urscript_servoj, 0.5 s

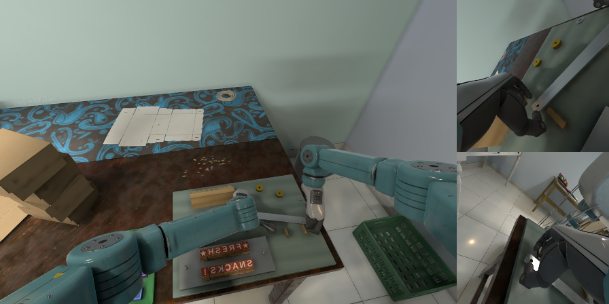R joints 61 35 -88 50 99 -90 -151, 398 -328 770, 0 0 -100, -96 29 0, 19, tips 17 23 106, 17 70 107, 6 44 74. L joints 51 -12 -89 53 9 -62 67, 468 -109 770, 5 14 -99, -96 29 0, 19, tips 16 -23 106, 17 -71 107, 6 -44 74. Torso joints 364. Base. Camera 129 -15 1421, 69 -12 -72, -18 -98 0
servoj([1.0567, 0.6027, -1.5327, 0.8641, 1.7204, -1.5766, -2.6308]) # right
rq_move(205) # right
set_thumb([0.017, 0.023, 0.106]) # right
set_index([0.017, 0.070, 0.107]) # right
set_middle([0.006, 0.044, 0.074]) # right
servoj([0.8851, -0.2101, -1.5532, 0.9258, 0.1561, -1.0757, 1.1654]) # left
rq_move(204) # left
set_thumb([0.016, -0.023, 0.106]) # left
set_index([0.017, -0.071, 0.107]) # left
set_middle([0.006, -0.044, 0.074]) # left
set_torso([0.364])
set_base([0.000, 0.000, 0.0000])

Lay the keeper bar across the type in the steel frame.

servoj([1.0437, 0.5819, -1.5287, 0.8187, 1.7194, -1.5670, -2.6630]) # right
set_index([0.017, 0.071, 0.107]) # right
set_middle([0.006, 0.044, 0.075]) # right
servoj([0.8712, -0.2214, -1.5549, 0.8824, 0.1454, -1.0355, 1.1721]) # left
rq_move(203) # left
set_thumb([0.017, -0.023, 0.106]) # left
